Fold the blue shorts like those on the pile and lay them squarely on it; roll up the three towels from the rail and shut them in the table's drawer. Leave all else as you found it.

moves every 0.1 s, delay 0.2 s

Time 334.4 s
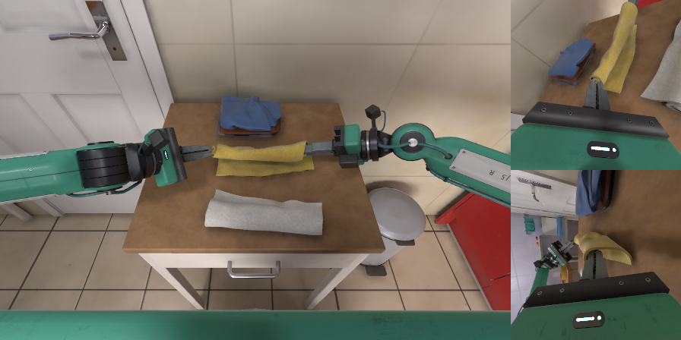C553 R525611347412541525546586522003e647585276 L470613347568545557527557422003e349569280 E500552

R500509511500500496500 L499509511498499503500
R500509511500500496500 L499508512
R500508511499500497500 L500508511499500502500
R501507509499500498500 L500507509499500502500
R501504506500500498500 L500504506
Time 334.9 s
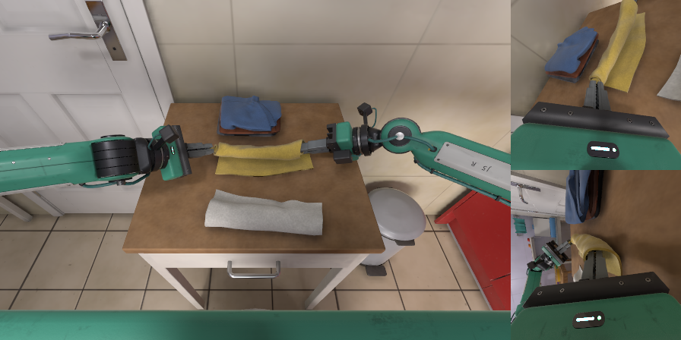C553 R524617354414546524551584521003e644586281 L470618354566549556526556421003e352569285 E500552

R501502503 L500502503
R500500501
R500500500 L499500500
hold
hold
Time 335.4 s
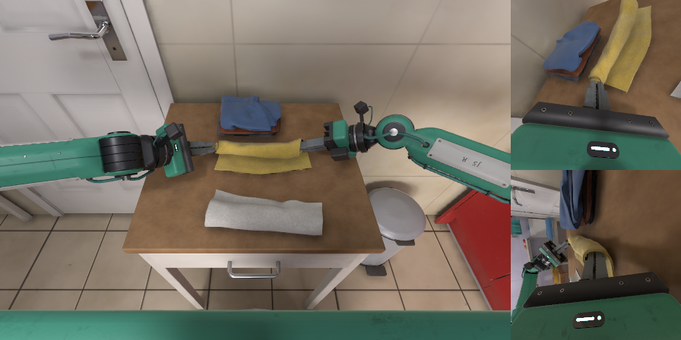C553 R525619357415548524553582521003e642587283 L471621357566551556525555420003e353569287 E500552

L500499500500500501510
L500499500500500501507
L500499499
hold
L498498498
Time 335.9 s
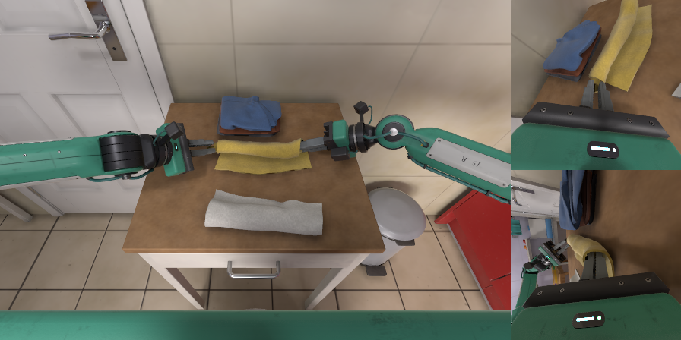C553 R525620357415548524553582521003e642587283 L470621357565551555524555420009e353568287 E500552

L496498498
L492496497e496490496
L490494496e495485495
L488492495e494483493
L488492494
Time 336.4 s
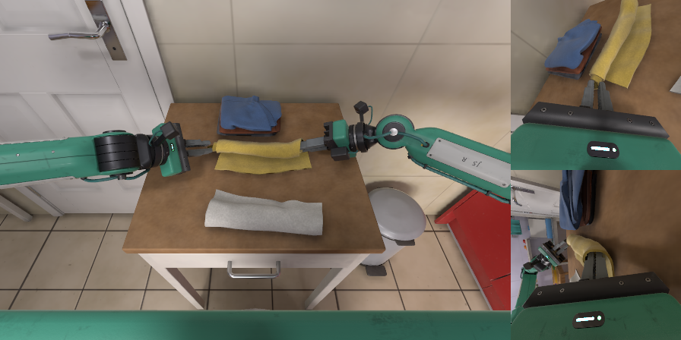C553 R525619357415548524553582521003e642587283 L468619357565551556524555420009e352566286 E500552

L491494496
hold
hold
hold
hold
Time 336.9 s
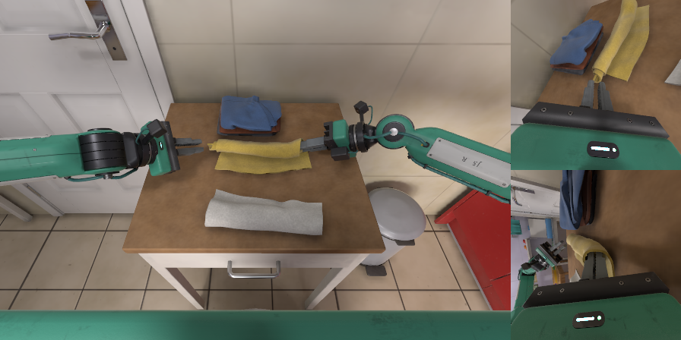C553 R525619357415548524553582521003e642587283 L464617355565551555524555420009e350561282 E500552

L499496498495497495535
L498493497491493490500
L497491497489492487500
L497492497488492487500
L497492498488493487500
